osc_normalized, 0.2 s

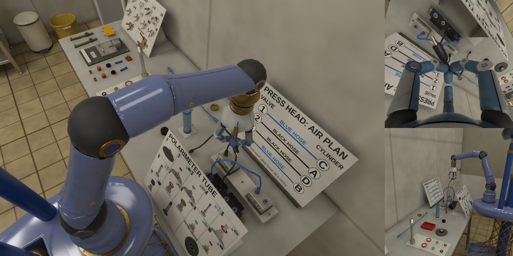R 504 -62 363, 0 1 -100, -15 99 1, 5, tips 0 -9 132, 10 6 133, -10 4 132. Base. Camera 160 -317 982, 35 47 -81, 80 -60 0

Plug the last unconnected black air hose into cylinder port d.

[0.060, -0.250, -0.126, 0.146, -0.067, 0.003, 1.00, 0.000, 0.000, 0.000, 0.000, 0.000, 0.000, 0.000, 0.000, 0.000, 0.000, 0.000, 0.000]
